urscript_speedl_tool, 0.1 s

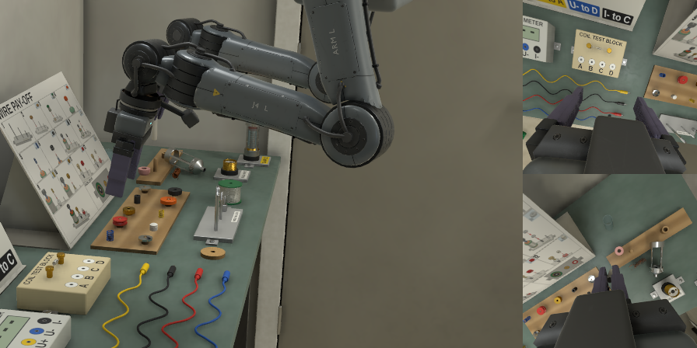R -224 464 2001, -34 93 16, 47 1 88, 11. L -210 445 1408, -20 98 1, 5 0 100, 94. Base. Camera 641, 2 29 96, 100 -6 0

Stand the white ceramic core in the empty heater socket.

speedl(in_tool([-0.012, 0.034, -0.026, -0.05, 0.00, 0.12]), a=5) # right
rq_move(254) # right
speedl(in_tool([0.000, 0.000, 0.000, 0.00, 0.00, 0.00]), a=5) # left
rq_move(0) # left
set_base([0.000, 0.000, 0.00])
